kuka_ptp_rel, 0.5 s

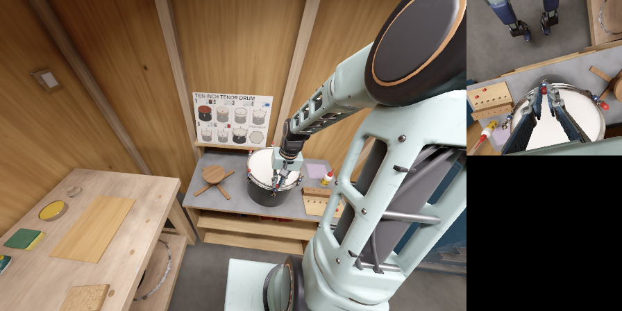R joints 9 15 9 127 -4 39 3, 400 -4 251, 0 0 -100, 0 100 0, 13. Torso joints 430. Base. Camera 0 144 808, 70 7 -71, 11 -99 0

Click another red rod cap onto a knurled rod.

PTP_REL {A1 0.08, A2 -0.51, A3 0.06, A4 -0.11, A5 0.16, A6 0.61, A7 -0.17}
GRIP(30.7)
